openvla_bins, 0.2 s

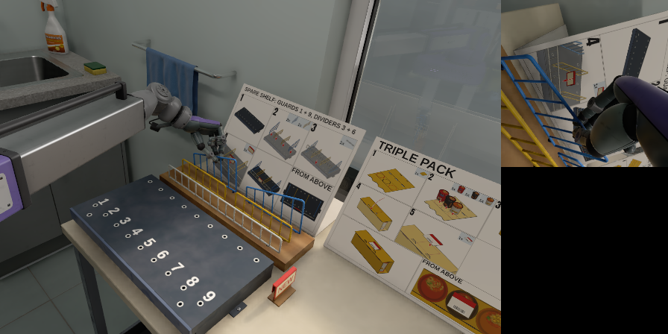R -96 -27 1014, 42 91 5, 67 -34 66, 0, tips 15 42 122, 24 54 121, 6 54 123, -9 30 73, -18 31 66. Base. Camera 1474, 8 -85 -53

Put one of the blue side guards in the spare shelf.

131 117 123 128 128 128 0 128 128 128 128 128 128 128 128 128 128 128 128 128 128 128 128 128 128
